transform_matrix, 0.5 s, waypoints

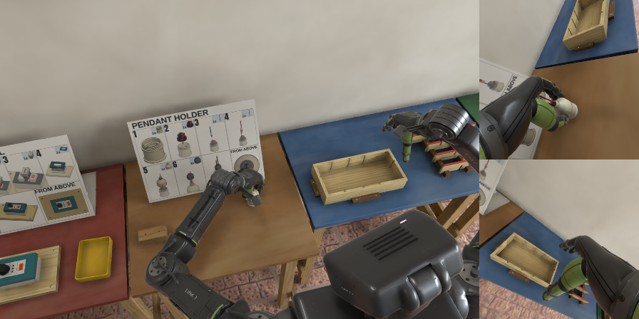R 473 -298 289, 0 0 -100, 100 0 0, 96, tips 15 -12 123, 21 106 124, 4 106 125, -13 107 122, -28 104 102. L 550 109 51, 2 -2 -100, -63 78 -3, 32, tips 15 -22 124, 24 -69 126, 6 -69 125, -10 -43 55, -22 -42 51. Base. Camera -99 252 1137, 59 -10 -80, -22 -97 -4
right matrix: 0.000 1.000 -0.001 0.473 1.000 0.000 0.001 -0.298 0.001 -0.001 -1.000 0.289; gripper: 0.096; thumb: 0.015 -0.012 0.123; index: 0.021 0.106 0.124; middle: 0.004 0.106 0.125; ring: -0.013 0.107 0.122; little: -0.028 0.104 0.102
left matrix: -0.780 -0.625 0.020 0.550 -0.625 0.780 -0.018 0.109 -0.004 -0.026 -1.000 0.051; gripper: 0.032; thumb: 0.015 -0.022 0.124; index: 0.024 -0.069 0.126; middle: 0.006 -0.069 0.125; ring: -0.010 -0.043 0.055; little: -0.022 -0.042 0.051
base: 0.000 0.000 0.000

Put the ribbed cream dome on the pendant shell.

right matrix: 0.000 1.000 -0.003 0.473 1.000 0.000 0.002 -0.298 0.002 -0.003 -1.000 0.289
left matrix: -0.999 0.036 0.014 0.549 0.036 0.999 -0.018 0.111 -0.015 -0.018 -1.000 0.041; gripper: 0.017; thumb: 0.018 -0.050 0.115; index: 0.022 -0.053 0.121; middle: 0.006 -0.056 0.120; ring: -0.010 -0.044 0.055
